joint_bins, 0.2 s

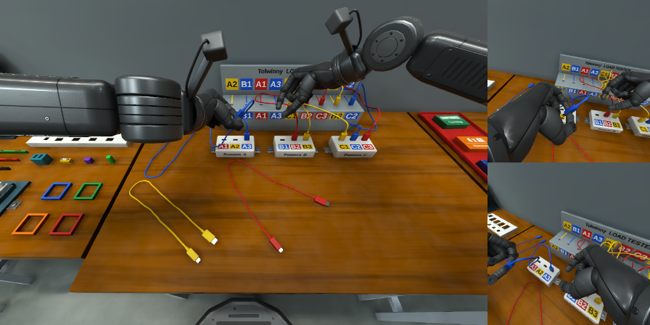R joints 123 46 -98 93 109 -49 41, 595 -99 166, -17 51 -84, 96 27 -4, 10, tips 15 29 125, 16 65 125, 6 43 74, -10 40 66, -22 39 60. L joints 129 37 -102 123 54 -62 138, 539 10 172, 26 -66 -71, -93 -37 0, 0, tips 18 -35 107, 19 -55 108, 6 -45 63, -10 -43 56, -22 -42 51. Torso joints 137. Base. Head 0 36. Camera 201 -1 424, 65 0 -76, 0 -100 0

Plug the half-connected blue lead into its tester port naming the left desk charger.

107 140 147 119 162 122 83 27 128 128 128 128 128 128 128 128 128 128 128 128 128 128 128 126 110 129 122 124 118 141 0 128 128 128 128 128 128 128 128 128 128 128 128 128 128 128 128 128 128 128 128 128
